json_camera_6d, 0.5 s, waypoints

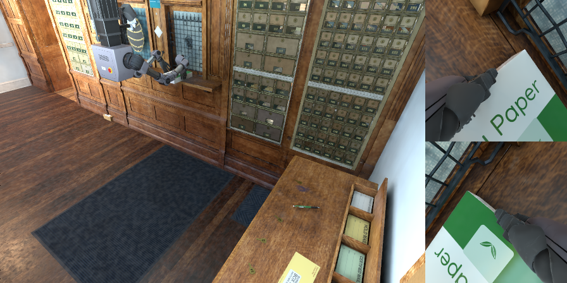R -364 -762 2503, -60 -6 80, 61 61 50, 29, tips 56 104 74, 30 143 97, 5 153 102, -20 145 97, -44 122 85. L -442 -792 2544, 87 50 -1, 17 -31 -93, 29, tips 55 -104 75, 30 -143 98, 5 -153 102, -20 -145 98, -44 -122 86. Base. Camera 849, 1 -83 -55
{"right": {"position": [-0.364, -0.762, 2.503], "rotation": [0.521, -0.787, 0.330, 0.610, 0.613, 0.501], "gripper": 0.029, "thumb": [0.056, 0.104, 0.074], "index": [0.030, 0.143, 0.097], "middle": [0.005, 0.153, 0.102], "ring": [-0.020, 0.145, 0.097], "little": [-0.044, 0.122, 0.085]}, "left": {"position": [-0.442, -0.792, 2.544], "rotation": [0.471, -0.808, 0.355, 0.169, -0.313, -0.935], "gripper": 0.029, "thumb": [0.055, -0.104, 0.075], "index": [0.030, -0.143, 0.098], "middle": [0.005, -0.153, 0.102], "ring": [-0.020, -0.145, 0.098], "little": [-0.044, -0.122, 0.086]}, "base": [0.000, 0.000, 0.000]}

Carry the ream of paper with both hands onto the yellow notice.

{"right": {"position": [-0.363, -0.763, 2.504], "rotation": [0.520, -0.788, 0.328, 0.612, 0.612, 0.500], "gripper": 0.018, "thumb": [0.056, 0.105, 0.074], "index": [0.030, 0.137, 0.103], "middle": [0.005, 0.137, 0.116], "ring": [-0.018, 0.122, 0.116], "little": [-0.040, 0.106, 0.099]}, "left": {"position": [-0.441, -0.793, 2.544], "rotation": [0.469, -0.809, 0.353, 0.169, -0.310, -0.935], "gripper": 0.019, "thumb": [0.055, -0.104, 0.075], "index": [0.030, -0.141, 0.100], "middle": [0.005, -0.135, 0.118], "ring": [-0.018, -0.121, 0.116], "little": [-0.040, -0.105, 0.100]}, "base": [0.000, 0.000, 0.000]}
